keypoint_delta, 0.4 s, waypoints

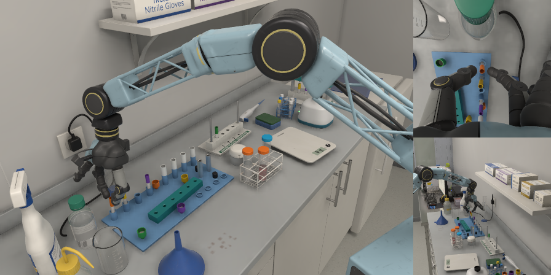R -304 597 749, -11 99 -13, -75 0 66, 22, tips 0 -24 176, 30 124 157, 0 22 178, -30 123 159. Base. Camera 1592, -3 50 87, 100 5 0

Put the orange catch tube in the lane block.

R500509500503501497496501503t500500500i500499501m500500500r500503497 B500500500
